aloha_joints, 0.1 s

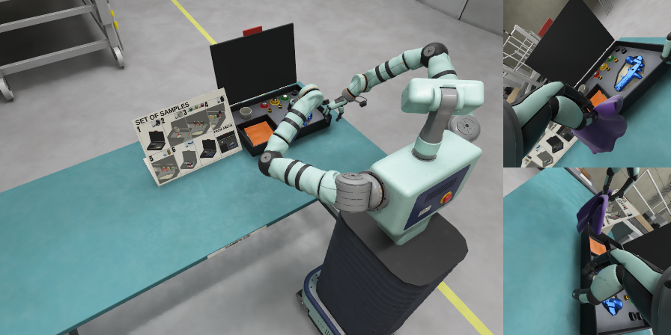R joints 116 52 -135 94 -8 23 108, 525 -136 144, -7 4 -100, 51 86 0, 30, tips 12 18 104, 17 61 105, 4 60 105. L joints 69 34 -41 102 81 -120 98, 547 69 234, 3 0 -100, -100 7 -3, 0, tips 14 -34 103, 18 -46 104, 4 -47 104. Torso joints 285. Base. Camera -321 802 1180, 57 -34 -75, -52 -85 0
[1.212, 0.595, -0.722, 1.780, 1.409, -2.093, 1.704, 0.00, 0.014, -0.034, 0.103, 0.018, -0.046, 0.104, 0.004, -0.047, 0.104, 2.030, 0.904, -2.352, 1.637, -0.142, 0.399, 1.886, 0.37, 0.012, 0.018, 0.104, 0.017, 0.061, 0.105, 0.004, 0.060, 0.105, 0.285, 0.000, 0.000, 0.000]

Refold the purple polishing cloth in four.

[1.213, 0.606, -0.723, 1.812, 1.427, -2.115, 1.733, 0.00, 0.015, -0.048, 0.097, 0.017, -0.037, 0.100, 0.004, -0.043, 0.102, 2.050, 0.917, -2.360, 1.673, -0.139, 0.376, 1.895, 0.37, 0.012, 0.018, 0.104, 0.017, 0.061, 0.105, 0.004, 0.060, 0.105, 0.285, 0.001, 0.000, 0.000]
